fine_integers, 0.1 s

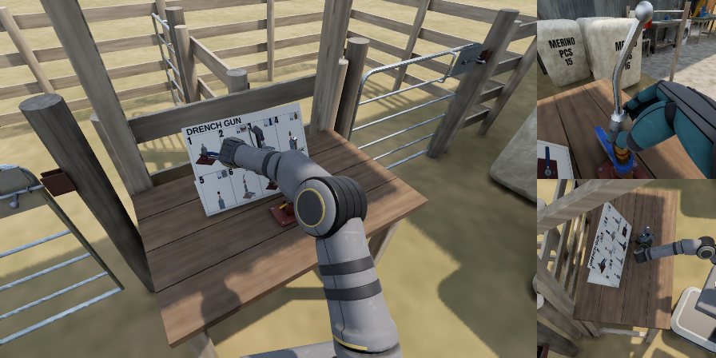R 597 -16 200, 58 -43 -69, -58 -81 1, 23, tips 14 21 105, 18 55 105, 3 56 105. Base. Camera 24 146 710, 72 -11 -68, -15 -99 0
59747,-1643,19958,25537,-8183,10860,2258,1398,2054,10478,1757,5518,10545,329,5626,10500,0,0,0

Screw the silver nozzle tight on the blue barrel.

59617,-1551,19990,25654,-7972,10903,950,1400,1951,10478,1682,5519,10548,325,5728,10500,-11,15,3
